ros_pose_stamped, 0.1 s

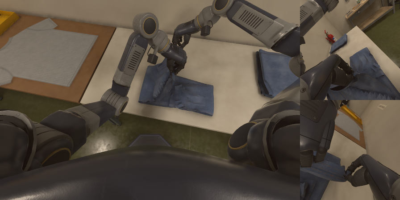R 576 -148 1033, 0 0 -100, 42 91 0, 0, tips 16 37 125, 22 53 126, 9 52 127, -12 47 122, -28 49 109. L 425 -117 1031, 0 -9 -100, 8 99 -9, 0, tips 15 -39 125, 21 -49 125, 6 -49 127, -13 -47 121, -27 -49 110. Base. Head 0 66. Camera 94 -3 1458, 40 0 -91, 0 -100 0
right_pose: {position: {x: 0.5759, y: -0.1481, z: 1.0327}, orientation: {x: -0.214, y: -0.977, z: -0.002, w: 0.001}}
right_gripper: {position: 0.0000}
right_thumb: {thumb_x: 0.0161, thumb_y: 0.0374, thumb_z: 0.1246}
right_index: {index_x: 0.0217, index_y: 0.0525, index_z: 0.1258}
right_middle: {middle_x: 0.0088, middle_y: 0.0522, middle_z: 0.1270}
right_ring: {ring_x: -0.0123, ring_y: 0.0468, ring_z: 0.1221}
right_little: {little_x: -0.0276, little_y: 0.0489, little_z: 0.1090}
left_pose: {position: {x: 0.4255, y: -0.1168, z: 1.0312}, orientation: {x: -0.042, y: -0.998, z: 0.043, w: 0.000}}
left_gripper: {position: 0.0000}
left_thumb: {thumb_x: 0.0147, thumb_y: -0.0385, thumb_z: 0.1248}
left_index: {index_x: 0.0211, index_y: -0.0491, index_z: 0.1253}
left_middle: {middle_x: 0.0058, middle_y: -0.0490, middle_z: 0.1265}
left_ring: {ring_x: -0.0127, ring_y: -0.0472, ring_z: 0.1212}
left_little: {little_x: -0.0272, little_y: -0.0495, little_z: 0.1096}
base: {forward: 0.0000, left: 0.0000, turn_left: 0.000}
head: {pan: 0.000, tilt: 1.152}

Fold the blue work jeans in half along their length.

right_pose: {position: {x: 0.5761, y: -0.1479, z: 1.0333}, orientation: {x: -0.213, y: -0.977, z: -0.001, w: 0.000}}
right_thumb: {thumb_x: 0.0207, thumb_y: 0.0755, thumb_z: 0.1042}
right_index: {index_x: 0.0191, index_y: 0.0306, index_z: 0.1153}
right_middle: {middle_x: 0.0052, middle_y: 0.0388, middle_z: 0.1196}
right_little: {little_x: -0.0276, little_y: 0.0488, little_z: 0.1090}
left_pose: {position: {x: 0.4252, y: -0.1163, z: 1.0314}, orientation: {x: -0.041, y: -0.998, z: 0.044, w: 0.001}}
left_thumb: {thumb_x: 0.0205, thumb_y: -0.0769, thumb_z: 0.1040}
left_index: {index_x: 0.0185, index_y: -0.0271, index_z: 0.1138}
left_middle: {middle_x: 0.0049, middle_y: -0.0359, middle_z: 0.1194}
left_ring: {ring_x: -0.0127, ring_y: -0.0471, ring_z: 0.1212}
left_little: {little_x: -0.0273, little_y: -0.0494, little_z: 0.1096}
base: {forward: -0.0086, left: -0.0430, turn_left: 0.000}
